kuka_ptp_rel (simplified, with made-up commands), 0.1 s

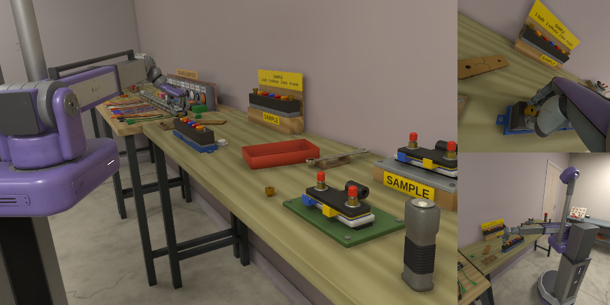R joints -90 92 235 -37 -89 85, 163 742 93, -1 1 -100, 100 8 0, 15, tips 14 32 122, 24 64 123, 6 62 122, -8 28 67, -17 30 58. Torso joints 668. Base. Camera 631 -792 387, -17 94 -29, 98 15 -8

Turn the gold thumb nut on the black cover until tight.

PTP_REL {A1 0.17, A2 -0.07, A3 17.1, A4 0.95, A5 -4.96, A6 7.20}
GRIP(16.0)
SET_thumb({thumb_x -0.2, thumb_y -1.4, thumb_z 1.2})
SET_index({index_x -0.1, index_y 0.8, index_z 1.0})
SET_middle({middle_x 0.0, middle_y 1.0, middle_z -1.0})
